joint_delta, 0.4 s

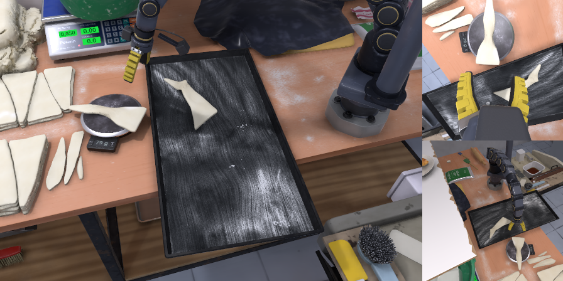R joints -1 20 -22 9 19 20 24, 503 306 183, 24 15 -96, 21 -97 -10, 62. Camera 2 846 740, 31 -58 -75, -87 -49 1

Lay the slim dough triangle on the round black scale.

done
